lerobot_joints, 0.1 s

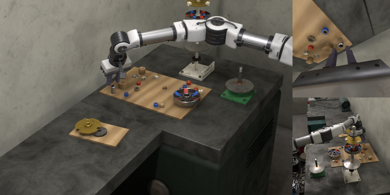R joints 17 98 -102 47 -98 80 -104, 989 11 927, 29 -28 -92, 70 72 0, 28. Torso joints 620. Base. Camera 386 1549 1856, 25 -82 -52, -96 -27 -3
{"j1.pos": 16.8, "j2.pos": 98.2, "j3.pos": -102.5, "j4.pos": 46.9, "j5.pos": -98.4, "j6.pos": 80.0, "j7.pos": -104.4, "grip.pos": 25, "t1.pos": 620.4, "forward.pos": 0.0, "left.pos": 0.0, "turn_left.pos": 0.0}

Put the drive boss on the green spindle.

{"j1.pos": 16.7, "j2.pos": 98.1, "j3.pos": -102.6, "j4.pos": 46.8, "j5.pos": -98.4, "j6.pos": 80.2, "j7.pos": -103.8, "grip.pos": 25, "t1.pos": 620.4, "forward.pos": -0.1, "left.pos": 0.0, "turn_left.pos": 0.0}
